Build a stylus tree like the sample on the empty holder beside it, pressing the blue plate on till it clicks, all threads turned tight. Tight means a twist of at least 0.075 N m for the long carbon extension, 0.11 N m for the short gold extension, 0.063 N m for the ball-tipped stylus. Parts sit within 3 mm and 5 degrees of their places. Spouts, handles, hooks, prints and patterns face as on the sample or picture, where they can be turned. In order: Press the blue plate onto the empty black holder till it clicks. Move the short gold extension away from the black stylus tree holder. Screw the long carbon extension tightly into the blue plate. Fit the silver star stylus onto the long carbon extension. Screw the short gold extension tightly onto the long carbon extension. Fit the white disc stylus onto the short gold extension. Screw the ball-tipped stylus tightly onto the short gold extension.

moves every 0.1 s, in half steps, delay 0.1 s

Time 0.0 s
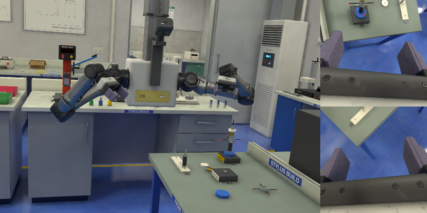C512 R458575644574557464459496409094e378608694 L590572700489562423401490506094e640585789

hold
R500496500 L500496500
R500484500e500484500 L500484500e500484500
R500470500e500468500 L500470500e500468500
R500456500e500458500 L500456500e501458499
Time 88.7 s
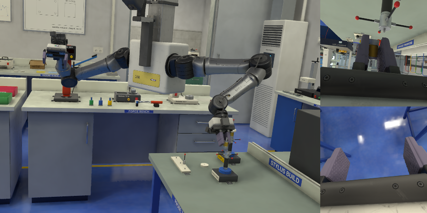C512 R366545694513557419402496482094e361577789 L574608597517578440596500527018e621529668

L513506510486468494500
L508506506489476494500e496522484
L506506503493486496500e496514487
L503504500497492497500
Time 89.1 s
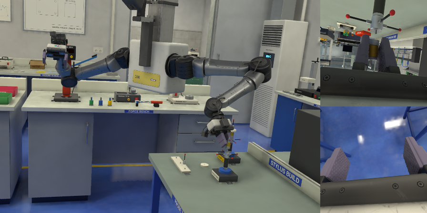C512 R366545694513557419402496482094e361578789 L577609599532571437589500546018e621533666

hold
L500500500500500500500
hold
hold
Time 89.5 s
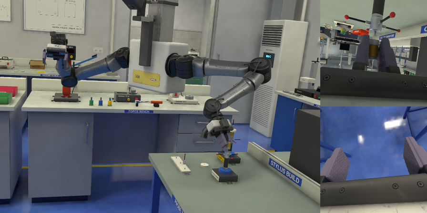C512 R366545694513557419402496482094e361577789 L577609599534570438588500548018e620533664

L501504499493500496500
L501508499487500493500
L500508500489500494500
L500506500
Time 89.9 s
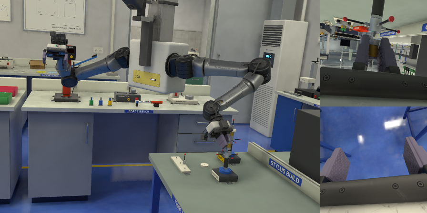C512 R366545694513557419402496482094e361577789 L577610599536566434588500548018e620534663

L501506501
L501508501
L500508500
L500510500
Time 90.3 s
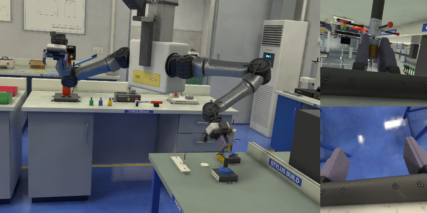C512 R366545694513557419402496482094e361577789 L577611599536564433588500548018e619534662

hold
hold
L499506501
L497502500
hold
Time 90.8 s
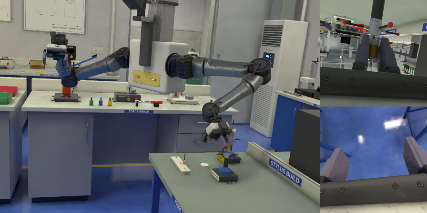C512 R366545694513557419402496482094e361577789 L577611599537564433588500548018e619534662

hold
hold
L501502499
L503502497
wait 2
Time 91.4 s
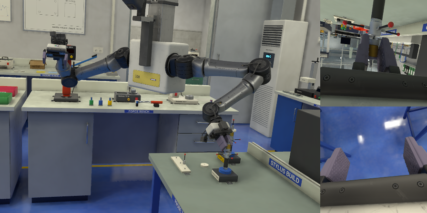C512 R366545694513557419402496482094e361577789 L577611599536565433588500548018e619534662

hold
L504502501
L506502503
hold
hold
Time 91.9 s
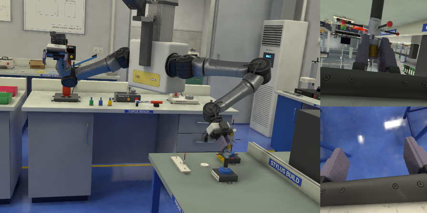C512 R366545694513557419402496482094e361577789 L578611599536565433588501548018e619534663

hold
L500502503
L500502506
hold
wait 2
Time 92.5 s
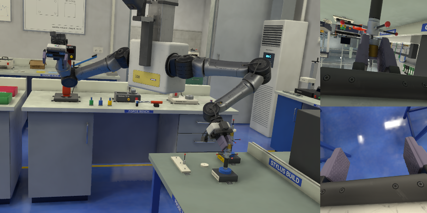C512 R366545694513557419402496482094e361577789 L578611599536565433588500548018e619534663

L497502503
L496502501
L496502501
hold
hold
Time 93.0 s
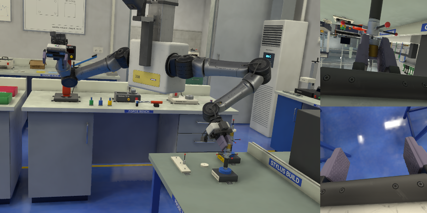C512 R366545694513557419402496482094e361577789 L578611600536565433588500548018e619534662

hold
L497502500
L496502499
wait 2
L499502499
hold
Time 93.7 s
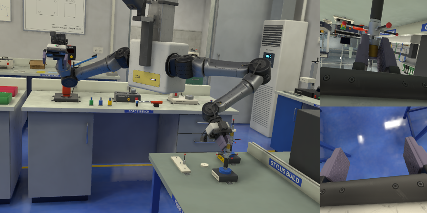C512 R366545694513557419402496482094e361577789 L577611600536565433588500548018e619534662

hold
L499502496
hold
L499502496
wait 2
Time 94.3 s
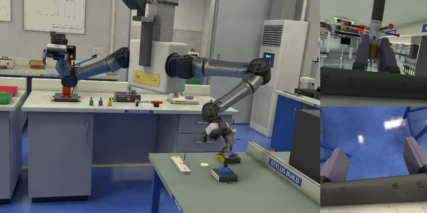C512 R366545694513557419402496482094e361577789 L577612599536565433588500548018e619534662

hold
L500502500
L501504501
hold
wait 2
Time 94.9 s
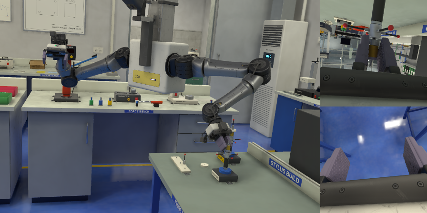C512 R366545694513557419402496482094e361577789 L577612599536565433588500548018e619534661

L500500503500500500510
hold
hold
hold
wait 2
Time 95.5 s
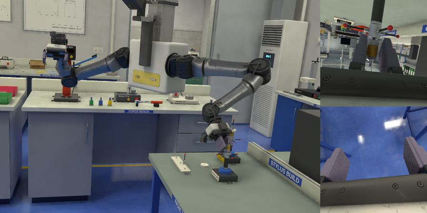C512 R366545694513557419402496482094e361577789 L577612599536565433588500548027e619534661

hold
L499500499504500501500
L500500500510500504500
L500498500518500510500
L501498499525500514500
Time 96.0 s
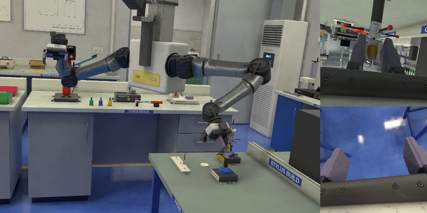C512 R366545694513557419402496482094e361577789 L577612599535568435588500548028e619534662

L501498499530500518500
L501498499533500518500e504494513
L503498497531500517500
L501498496530500518500
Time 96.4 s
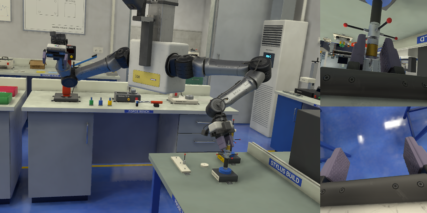C512 R366545694513557419402496482094e361577789 L577612599527583451588500548028e620532665

L500500497533500518500
L501500499533500518500
L501502496533500518500
L503504497531500517500
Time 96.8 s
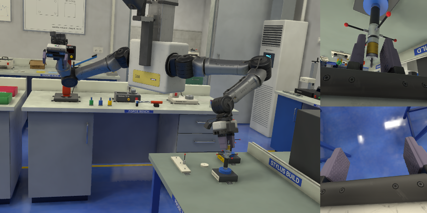C512 R366545694513557419402496482094e361577789 L578612598515595472588500548028e620531665

L501504499531500517500e494514486
L500504500528500517500
L497504500521500513500
L499504501514500508500
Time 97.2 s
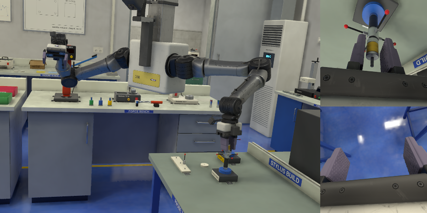C512 R366545694513557419402496482094e361578789 L578612598503600494588500548028e619533662

hold
hold
hold
L500500500500500500481
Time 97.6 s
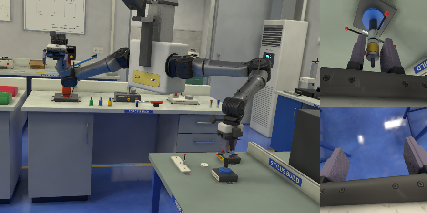C512 R366545694513557419402496482094e361577789 L578613598499600500588500547028e618533661

hold
hold
hold
hold
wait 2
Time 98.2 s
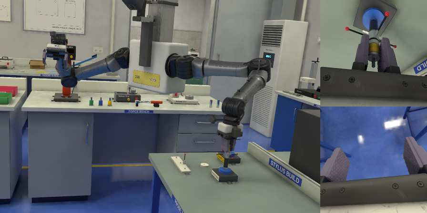C512 R366545694513557419402496482094e361577789 L578613598499600500588500547018e618533661

hold
L503500500500544500500
L503500500500588500500
L501500501500608500500
L500500500500612500500e501504501
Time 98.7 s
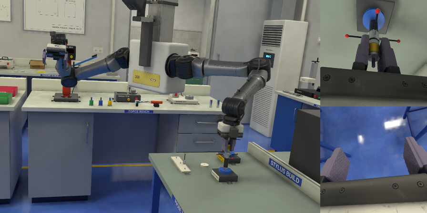C512 R366545694513557419402496482094e361577789 L578613598499600500598501519018e618533660

L500500500500612500500
L500500500499610501500
L500500500499610501500
L500500500499612501500e500504500
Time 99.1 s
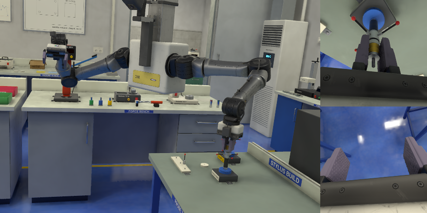C512 R366545694513557419402496482094e361577789 L578613598500600500576500434018e618533660

L500500500499612501500
L499500501499610501500
L499500501500610503500
L499500501501610501500e500502500
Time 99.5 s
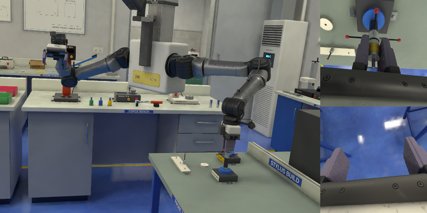C512 R366545694513557419402496482094e361577789 L578613598500600500505500400018e618532660

L499500501501610501500
L499500501500612503500
L500500503501612501500e501502501
L499500504501610501500
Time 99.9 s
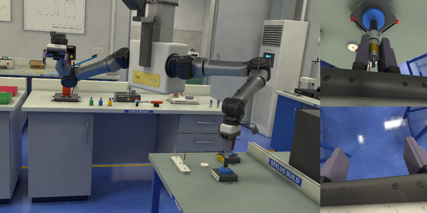C512 R366545694513557419402496482094e361578788 L578613598500600500431500428018e618532660

L500500503501610501500
L500500503501610501500
L500500503501610501500e500502500
L501500504501604501510
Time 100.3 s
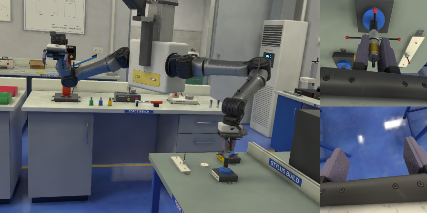C512 R366545694513557419402496482094e361577789 L578613597500600500400500499018e618532660

L501500504501568501507
L501498504501522501500
L501498504503462500500
L500500503503414500500e500504500
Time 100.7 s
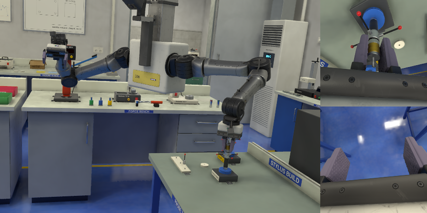C512 R366545694513557419402496482094e361577789 L578613598500600500406500535025e618532660

L499500499500390500500
L499500499500386500500
L501500501500388500500e500504500
L501500501500388500500
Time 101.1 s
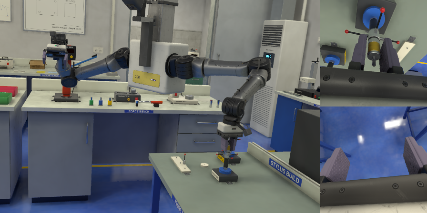C512 R366545694513557419402496482094e361577789 L578613598500600500405500469025e618532660

L500500500500386500500
L500500500500388500500
L500500500500388500500e500504500
L500500500501388501500
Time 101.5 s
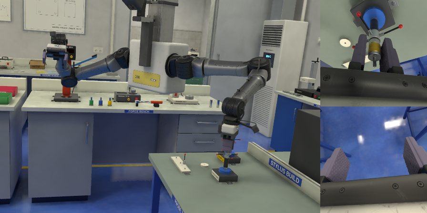C512 R366545694513557419402496482094e361577789 L578613598500600500467500405025e618532660

L500500500501388501500
L500500500501386499500
L500500500501386499500e501506501
L500500500500388500500
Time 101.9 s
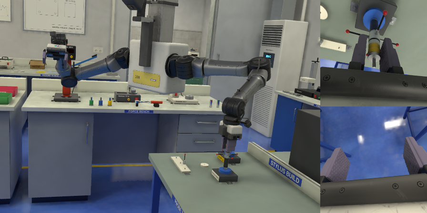C512 R366545694513557419402496482094e361578788 L578613598500600500547500412025e618532660

L500500500500388500500
L500500500500388500500
L499500499500386500500e500500500
L500500500500386500500
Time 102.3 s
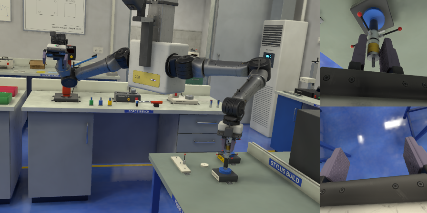C512 R366545694513557419402496482094e361578789 L578613598500600500597500474025e618532660

L500500500501388501500
L500500500501388501500e501504501
L500500500501388499500
L500500500501388499500
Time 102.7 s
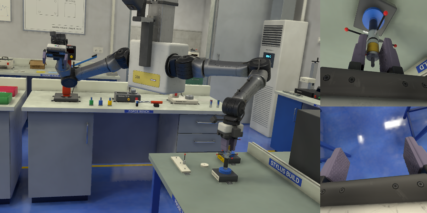C512 R366545694513557419402496482094e361578788 L578613598499600500585501553025e618533661

L500500500500388500500
L500500500500388500500e500504500
L500500500500386500500
L500500500500394500500
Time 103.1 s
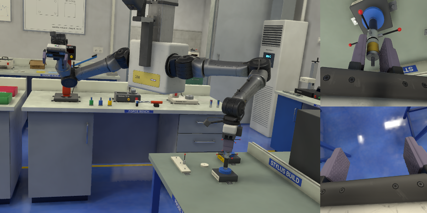C512 R366545694513557419402496482094e361578789 L578613598500600500519500598025e618533660

L500500500500432500500
hold
hold
hold
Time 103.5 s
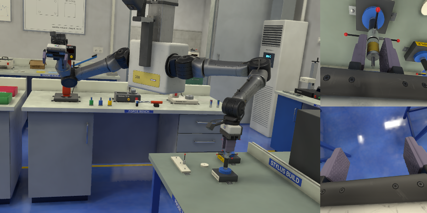C512 R366545694513557419402496482094e361578788 L578613598500600500479500598025e618532660

L500500500500456500500e501508501
L500500500500416500483
L500500500500432500500
L501500501501478499500
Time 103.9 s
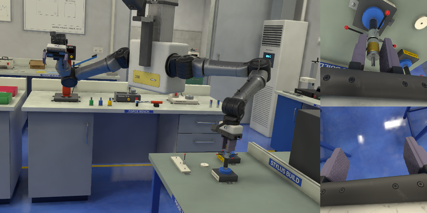C512 R366545694513557419402496482094e361577789 L578613598499600500451500587025e618533661

L500498500500538500500
L500500500500586500500
L500500500500610500500e500500500
L499498501500614500500
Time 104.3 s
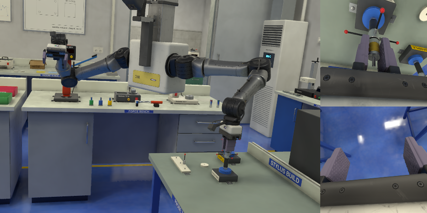C512 R366545694513557419402496482094e361577789 L578613598500600500468500595018e618532660

L499498501500614500500
L499498501500612500500e500500500
L500498503500612500500
L500498503500614500500e503502506
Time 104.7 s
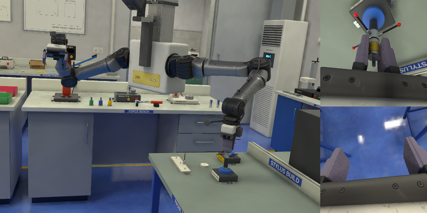C512 R366545694513557419402496482094e361577788 L578613598500600500547500588018e618532660

L500498503501614501500
L500498503501612501500
L500498503499612501500e503500506
L500498503499612501500
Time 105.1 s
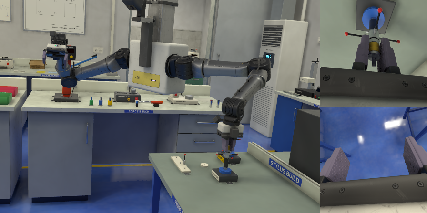C512 R366545694513557419402496482094e361578788 L578613598500600500597500525018e618533660

L500498503501612501500
L500498503501614501500
L501498504501614501500e501504501
L501498504501612501500
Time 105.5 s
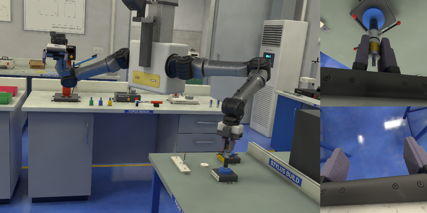C512 R366545694513557419402496482094e361578788 L578613598500600500578500438018e618532660

L501498504501612501500
L503498503501612501500
L503498503501612501500e503500506
L503498503501614501500
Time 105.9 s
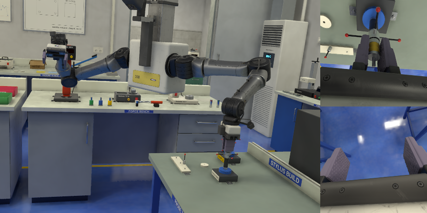C512 R366545694513557419402496482094e361577789 L578613598500600500519500402018e618532660

L503498503501614501500
L503498503501612501500e500502500
L501498501500612500500
L501498501500612500500
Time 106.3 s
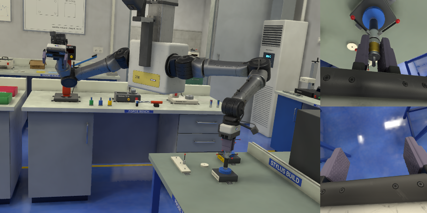C512 R366545694513557419402496482094e361578788 L578613598500600500433500426018e618532660

L501498501501612501500e500502500
L501498501501612501500
L501498501500612500500
L501498501500606500510
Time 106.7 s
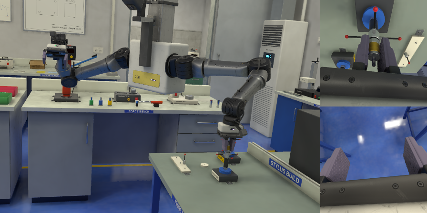C512 R366545694513557419402496482094e361578788 L578613598500600500400500498018e618532660

L500498500501570501507e501506501
L500498500501522501500
L500498500500462500500
L500500500501414499500
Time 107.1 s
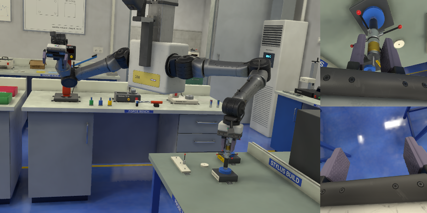C512 R366545694513557419402496482094e361578788 L578613598499600500406499534028e618533661

L500500500501392499500
L500500500500388500500e500502500
L500500500500388500500
L500500500500386500500
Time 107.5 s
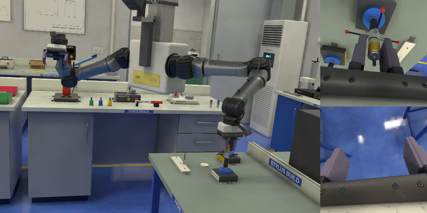C512 R366545694513557419402496482094e361578789 L578613598499600500409500459025e618532660

L500500500500386500500e500502500
L500500500500388500500
L500500500501388499500
L500500500501388499500e501504501
